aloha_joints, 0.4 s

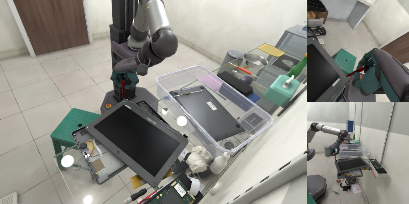R joints 30 45 -4 50 -34 102 113, 469 -391 91, -6 -2 -100, -85 -52 6, 1, tips 18 35 106, 19 55 108, 7 45 63, -10 43 56, -22 42 51. Torso joints 522. Camera 878 -664 503, -48 53 -70, 65 75 12
[0.526, 0.794, -0.067, 0.879, -0.585, 1.779, 1.971, 0.01, 0.018, 0.035, 0.106, 0.019, 0.055, 0.108, 0.007, 0.045, 0.063, -0.010, 0.043, 0.056, -0.022, 0.042, 0.051, 0.522]

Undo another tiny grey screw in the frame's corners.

[0.543, 0.665, 0.000, 1.093, -0.690, 1.539, 1.798, 0.00, 0.019, 0.039, 0.104, 0.019, 0.050, 0.105, 0.007, 0.045, 0.063, -0.011, 0.043, 0.056, -0.022, 0.042, 0.051, 0.522]
